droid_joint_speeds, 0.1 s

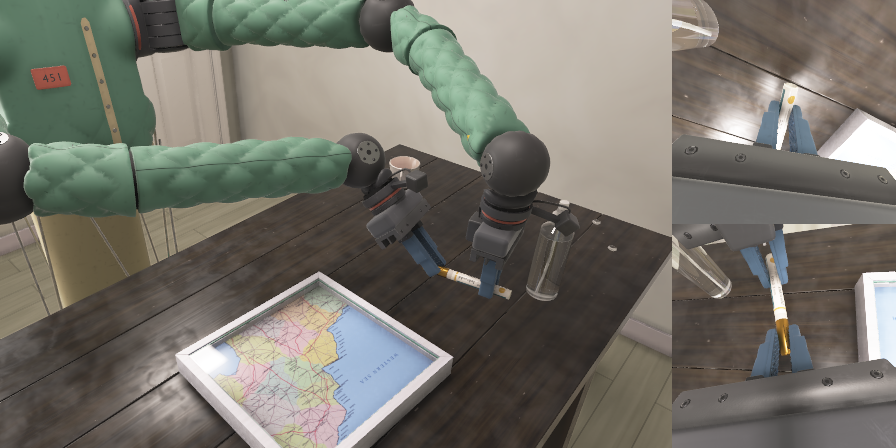R joints 86 2 -95 77 -135 62 -111, 915 307 980, 66 24 -71, 34 -94 0, 14. L joints 97 35 -109 63 -78 79 -134, 1001 339 974, -1 -1 -100, 34 -94 0, 14. Torso joints 685. Camera 1365 -247 1494, -67 52 -53, 62 79 0

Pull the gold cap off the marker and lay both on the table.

[0.02, 0.14, -0.03, 0.38, -0.09, 0.15, 0.21, 1.00, 0.00, 0.00, 0.00, 0.00, 0.00, 0.00, 0.00, 1.00, 0.000]
